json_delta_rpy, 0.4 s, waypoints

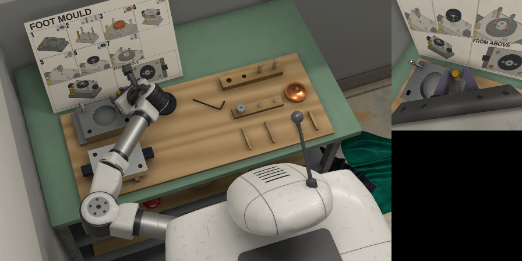R 826 192 80, 62 36 -70, 50 -87 0, 30. Base. Camera -196 278 1684, 46 -15 -88, -30 -95 1

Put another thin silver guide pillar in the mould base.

{"arm": {"position": {"x": 0.4, "y": -7.2, "z": 42.6}, "rotation": {"roll": -0.5, "pitch": -0.1, "yaw": -0.5}, "grip": 0.35}}
